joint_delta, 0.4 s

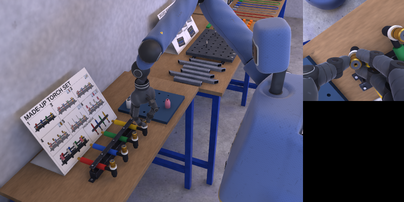R joints 127 19 -106 122 -68 27 135, 572 31 87, 0 0 -100, 53 85 0, 7, tips 0 -16 176, 15 14 178, -15 14 178. Torso joints 506. Base. Camera -79 963 998, 45 -68 -58, -86 -52 -5

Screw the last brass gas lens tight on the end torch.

R481502523499476495837493t500513495i500492497m500490496
